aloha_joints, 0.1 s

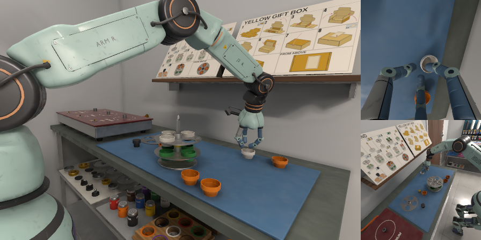R joints 17 46 64 25 52 -10, 654 -131 80, 26 22 -94, 91 -37 17, 22, tips 0 -19 146, 17 10 147, -16 9 146. Torso joints 230. Base. Camera -63 -448 291, 72 68 -17, 69 -72 2
[0.297, 0.809, 1.116, 0.435, 0.903, -0.174, 0.16, 0.000, -0.019, 0.146, 0.017, 0.010, 0.147, -0.016, 0.009, 0.146, 0.230, 0.000, 0.000, 0.000]

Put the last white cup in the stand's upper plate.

[0.307, 0.862, 1.045, 0.444, 0.902, -0.156, 0.16, 0.000, -0.019, 0.146, 0.017, 0.010, 0.147, -0.017, 0.010, 0.146, 0.230, 0.000, 0.000, 0.000]
